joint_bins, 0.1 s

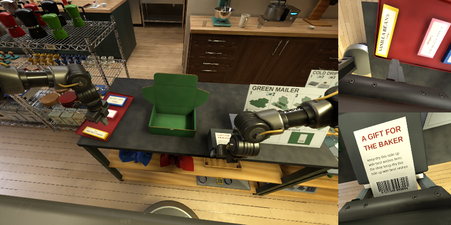R joints 84 32 -119 127 -66 -36 1, 408 -225 27, 23 0 -97, 1 -100 0, 93. L joints 93 48 -116 97 -67 0 38, 508 384 74, 0 0 -100, 99 -17 0, 0. Torso joints 763. Base. Camera 125 7 655, 64 6 -76, 10 -100 0

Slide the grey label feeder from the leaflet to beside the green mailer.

128 129 130 120 131 133 119 215 128 127 128 127 128 128 128 0 128 128 128 128
